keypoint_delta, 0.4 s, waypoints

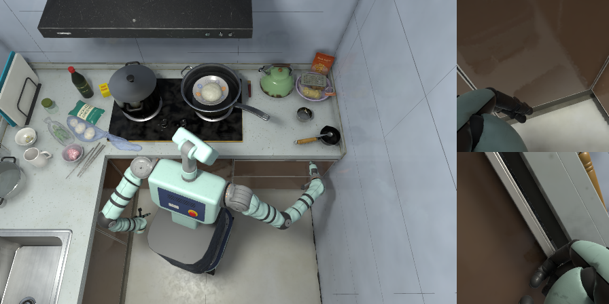R 505 1709 697, 19 86 47, -8 -46 88, 5, tips 15 27 90, 15 53 92, 5 37 62. L -529 1906 451, 31 78 54, 89 -43 11, 81, tips 13 10 103, 18 -89 104, 3 -89 105. Base. Camera 2390, 0 91 42, 100 0 0

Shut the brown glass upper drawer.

R500501512500502496500498504t500500500i500500499m500500500 L500500500 B500500500
